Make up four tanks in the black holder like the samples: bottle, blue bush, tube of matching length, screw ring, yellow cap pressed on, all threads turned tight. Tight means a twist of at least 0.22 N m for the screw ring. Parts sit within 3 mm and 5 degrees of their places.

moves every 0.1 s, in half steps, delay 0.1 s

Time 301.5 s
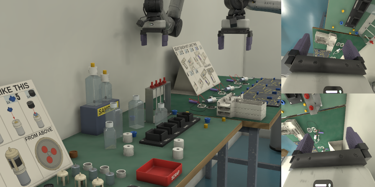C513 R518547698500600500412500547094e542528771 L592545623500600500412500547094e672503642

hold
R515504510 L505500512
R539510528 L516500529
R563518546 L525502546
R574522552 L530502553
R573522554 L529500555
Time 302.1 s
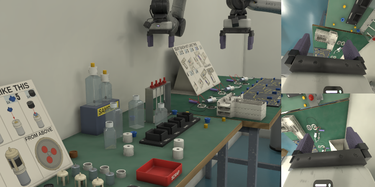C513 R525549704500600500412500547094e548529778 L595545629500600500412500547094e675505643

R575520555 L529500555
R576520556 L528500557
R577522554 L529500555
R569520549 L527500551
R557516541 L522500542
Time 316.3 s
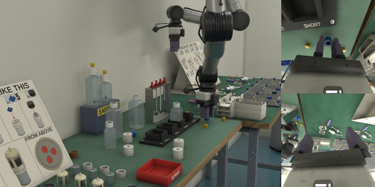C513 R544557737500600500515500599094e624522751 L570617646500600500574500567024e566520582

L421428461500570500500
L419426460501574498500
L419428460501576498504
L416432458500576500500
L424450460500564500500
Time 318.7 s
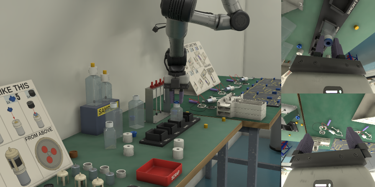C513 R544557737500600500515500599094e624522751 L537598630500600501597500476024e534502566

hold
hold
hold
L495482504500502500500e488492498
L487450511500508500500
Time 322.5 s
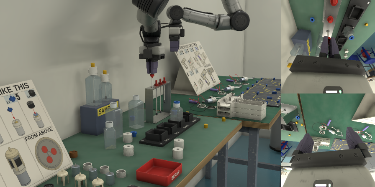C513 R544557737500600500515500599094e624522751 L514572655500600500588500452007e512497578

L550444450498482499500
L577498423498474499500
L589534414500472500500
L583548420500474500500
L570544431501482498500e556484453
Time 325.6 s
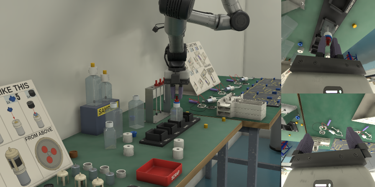C513 R544557737500600500515500599094e624522751 L538594631500600500597500477022e532500565

hold
hold
hold
L499498497
L500484484500492500500
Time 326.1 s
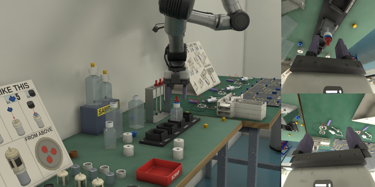C513 R544557737500600500515500599094e624522751 L538594631500600500597500477048e532500565

L497472464500480500500
L496492429500462500500e520458456
L495524401500448500500e530460455
L497540386500442500500
L497540386500440500500
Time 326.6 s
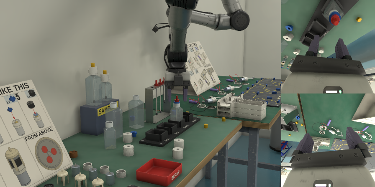C513 R544557737500600500515500599094e624522751 L537594614500600500600500508048e536492556

L494538387500440500500
L494540387500442500500
L494540387500442500500
L496538391500444500500
L496530409500458500500
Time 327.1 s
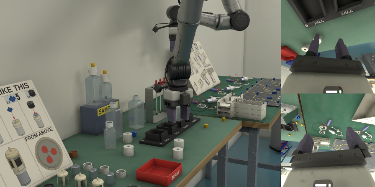C513 R544557737500600500515500599094e624522751 L535605583500600500581500559048e545486549

L497522432500472500500
L497512464
hold
hold
hold
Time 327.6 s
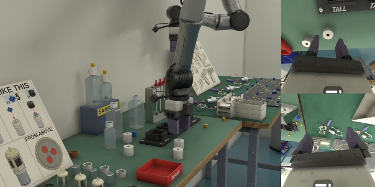C513 R544557737500600500515500599094e624522751 L534609571500600500569499572048e546485548

hold
hold
L500532500
L500562500499498502500
L501564503
L502544501
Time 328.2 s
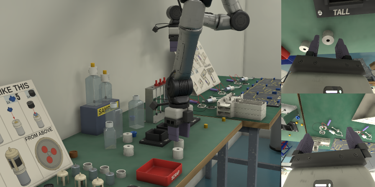C513 R544557737500600500515500599094e624522751 L534617571500600500569500573048e546491551

L499522497
hold
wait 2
L501500498500500500474
hold
hold
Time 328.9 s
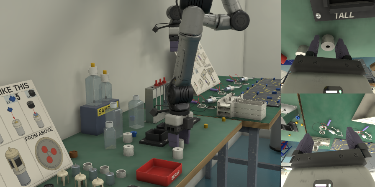C513 R544557737500600500515500599094e624522751 L534622571500600500569500573048e546496555

hold
hold
hold
L501494503500498500500
L500464512501478498500e504472477
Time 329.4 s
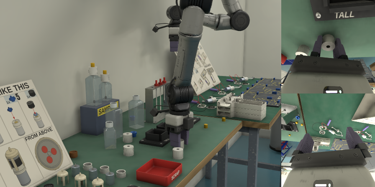C513 R544557737500600500515500599094e624522751 L534621571500600500568500573033e546496555

L502430526500454500500e516450459
L502418558500430500500
L505426594500412500500
L504432617500402500500
L504434617500400500500
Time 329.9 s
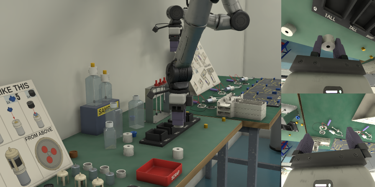C513 R544557737500600500515500599094e624522751 L535604586500600500518500598033e552488548

L504434617500400500500
L504436617500400500500e531536522
L505440619500398500500e534548533
L504446617502402501500e541560546
L506472601500424500500e539564554
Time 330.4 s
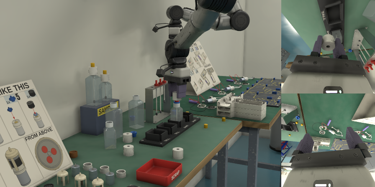C513 R544557737500600500515500599094e624522751 L537587617501600500432500574033e561495552

L504496575500448500500
L500506541500472500500
hold
hold
hold
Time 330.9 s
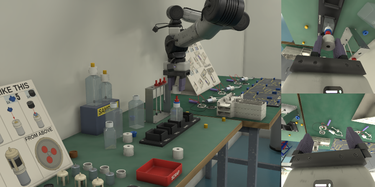C513 R544557737500600500515500599094e624522751 L537585630500600500412500547033e568506562

L504514502
L504530502
L502542501
L499546502
L500538500
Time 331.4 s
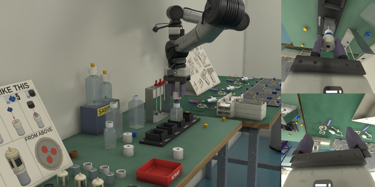C513 R544557737500600500515500599094e624522751 L538592630501600500412500548033e569508564

L500526500500508500500
L500514500500546500500e470498497
L500508500500586500500e445488488
L501504498500608500500e439486487
L501504498500612500500
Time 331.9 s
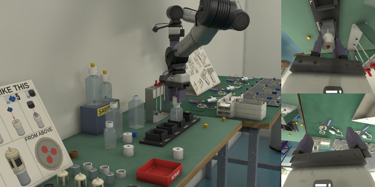C513 R544557737500600500515500599094e624522751 L538596631500600500439500580033e563509565

L500504500500612500500
L500504500500612500500
L500504500500612500500e441486499
L500504500500612500500
L500504500501612498500
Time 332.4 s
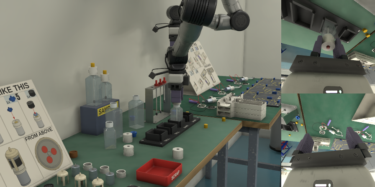C513 R544557737500600500515500599094e624522751 L538597630500600499537501593033e549505563

L502504501501612498500
L501504503500612500500e447488509
L501504503500612500500
L501504503501614498500
L502504501501612498500
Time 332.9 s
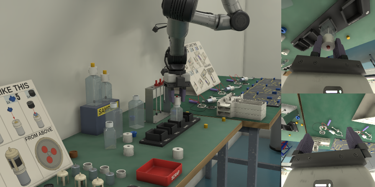C513 R544557737500600500515500599094e624522751 L537597630499600499599501516033e535502565

L504504502501612498500e444486522
L504504502500612500500
L504504502500612500500
L504504502501612498500
L504506502499612497500
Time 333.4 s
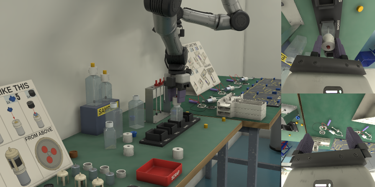C513 R544557737500600500515500599094e624522751 L537597630499600500565501424033e521498570

L504506502498612499500e474496518
L504504500500614500500e497500505
L504504500500612500500e499500502
L504506500501612498500e501502503
L504506500499604497500e502504501
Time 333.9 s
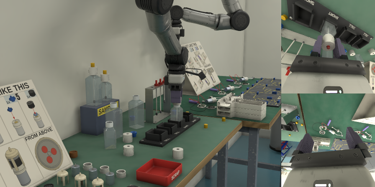C513 R544557737500600500515500599094e624522751 L537597631499600500468500405033e515496574

L504504500500568500500
hold
L503504499
hold
L502500501
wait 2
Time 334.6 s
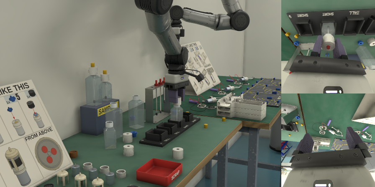C513 R544557737500600500515500599094e624522751 L537597631499600500434500425033e514496575

hold
L503502499500498500510
L503504499500488500500
L503504499501446498500
L503504499501404498500
L503502499500386500500
L500500500500382500500
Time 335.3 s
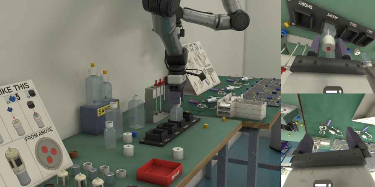C513 R544557737500600500515500599094e624522751 L538597631500600500477500403043e520498571

L500500500500380500500
L498500499500380500500
L500500500499382502500
L500500500499382502500
L500500500500382500500e548512492
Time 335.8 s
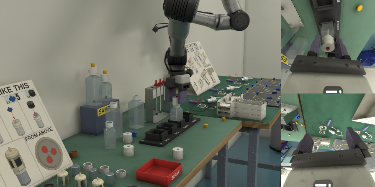C513 R544557737500600500515500599094e624522751 L538597631500600500577500436043e536502565

L500500500500382500500
L499500502500382500500
L502502501500380500500
L500502500499380502500
L500500500499382502500
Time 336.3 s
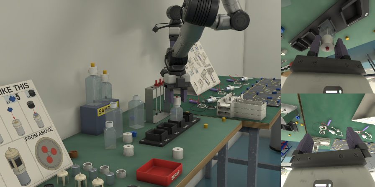C513 R544557737500600500515500599094e624522751 L538598631500600500592500540043e550506564

L502500501500382500500e556514506
L500500500500382500500
L500500500500382500500
L500500500499380502500
L500500500499380502500
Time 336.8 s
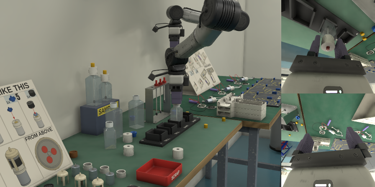C513 R544557737500600500515500599094e624522751 L538597630501600500506500600043e567510566

L500500500500382500500e569516531
L499500502500382500500
L500500500499390502500
L504502502499430502500
hold
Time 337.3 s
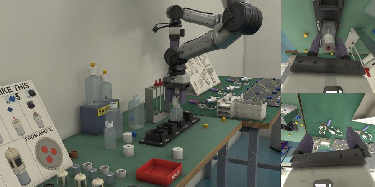C513 R544557737500600500515500599094e624522751 L538597630501600500420500561043e586515576

L498500499500498500500
L498498499
L500500500500500500500
L499500502500500500479
L499500502500496500500
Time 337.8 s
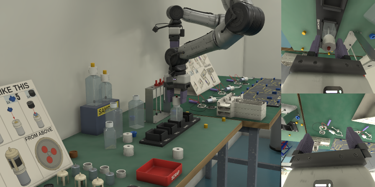C513 R544557737500600500515500599094e624522751 L538598630500600500414500551043e589515578

L500500500500494500500
L500500500500498500500
L500500500500514500500e486496488
L500500500500556500500
L500500500500596500500
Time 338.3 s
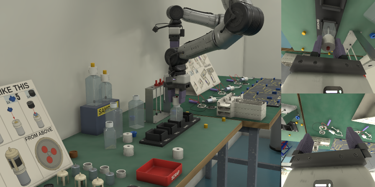C513 R544557737500600500515500599094e624522751 L538598631500600500418500557033e588515578

L500500500500616500500
L500500500500620500500e420480458
L500500500501618498500
L499500502501618498500
L501500503501620498500
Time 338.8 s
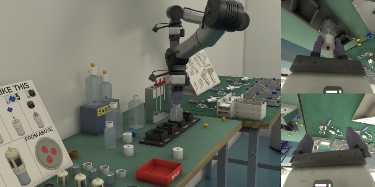C513 R544557737500600500515500599094e624522751 L538598630500600499510501599033e569511567

L501500503503620499500
L501500503503620499500
L501500503501620498500
L501500503501620498500e436484496
L501500503501618498500
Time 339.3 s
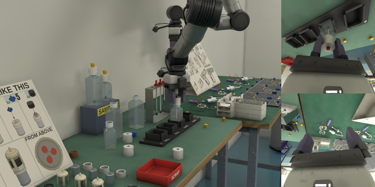C513 R544557737500600500515500599094e624522751 L537598630499600499590501545033e553507564

L502500501501618498500
L502500501501620498500
L502500501501620498500
L502500501501620498500
L502500501500618500500e440484517
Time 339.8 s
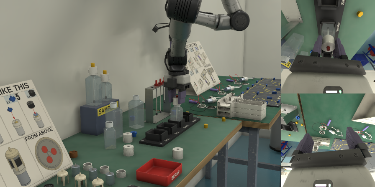C513 R544557737500600500515500599094e624522751 L538598631499600500572500431033e538503565

L502502501500618500500
L500502500498620499500
L500502500499620497500
L502502501501620498500
L502500501500612500500
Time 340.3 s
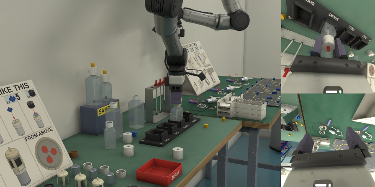C513 R544557737500600500515500599094e624522751 L538598630500600500470500405033e522498571

L502500501500570500500
hold
L502500501501504498500
hold
hold
L502500501501496498510
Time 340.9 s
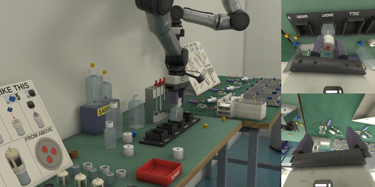C513 R544557737500600500515500599094e624522751 L538598630499600500433499426033e515496575

L502500501501486498500
L501500503501446498500
L501500503500404500500
L501500498500384500500
L499500497502382501500
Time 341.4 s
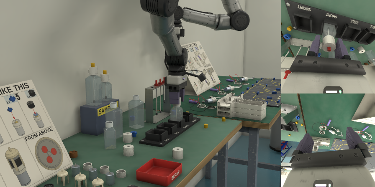C513 R544557737500600500515500599094e624522751 L538598631500600500466500406043e520498572

L498500499502382501500
L500500500500382500500e550514484
L500500500500382500500
L500500500499382502500
L501500498500380500500
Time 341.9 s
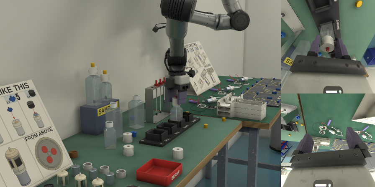C513 R544557737500600500515500599094e624522751 L538598631500600500569500427043e535502566

L500500500500382500500
L497500501500382500500
L501502503500382500500
L502502501500382500500e552514501
L500500500500380500500
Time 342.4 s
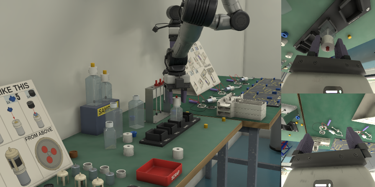C513 R544557737500600500515500599094e624522751 L538598631500600500596500529043e551506564

L500498500500380500500
L502500501500382500500
L502502501499382502500
L500500500497380501500e564516521
L500500500500382500500
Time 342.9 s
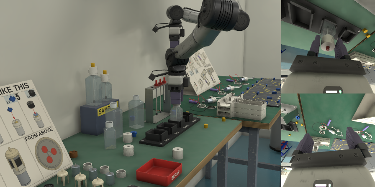C513 R544557737500600500515500599094e624522751 L538598631500600500517500599043e567510567

L497500501500382500500
L502500501500382500500
L502500501499390502500
L501500498499430502500
L500500500500474500500
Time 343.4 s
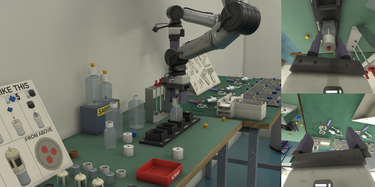C513 R544557737500600500515500599094e624522751 L538598631501600500427500568043e587515577

hold
hold
L500500500500498500479
L500500500500494500500
L500500500500498500500
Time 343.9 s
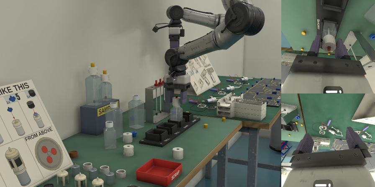C513 R544557737500600500515500599094e624522751 L538598630501600500414500550043e589515578

L500500500500514500500e486498488
L500500500500556500500
L500500500500596500500
L500500500500616500500
L500502500500620500500e419480460
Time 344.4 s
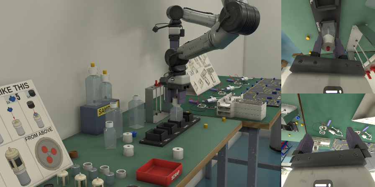C513 R544557737500600500515500599094e624522751 L538598630500600500437500578033e582514573

L499502502501620498500
L499500502501618498500
L501500503503618499500
L501500503503620499500
L501500503503620499500
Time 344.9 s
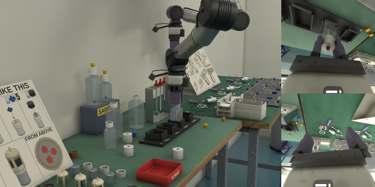C513 R544557737500600500515500599094e624522751 L538598630500600499542501591033e562509566

L501502503501620498500e435484494
L503502504501620498500
L503502504501620498500
L503502504501620498500
L503502504501620498500
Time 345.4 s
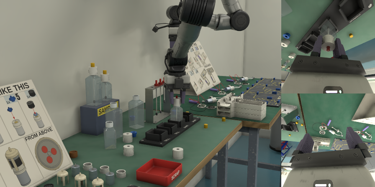C513 R544557737500600500515500599094e624522751 L537598630499600499600501502033e546505564

L503502504501618498500
L504502502501620498500e441484511
L504502502501620498500
L504502502499620497500
L505502503499620497500
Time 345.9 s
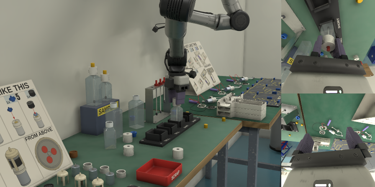C513 R544557737500600500515500599094e624522751 L537598630499600500546501411033e531501567

L504502500499620497500
L504502500499620497500
L504502500499610497500e437482536
L503502499499570497500
hold
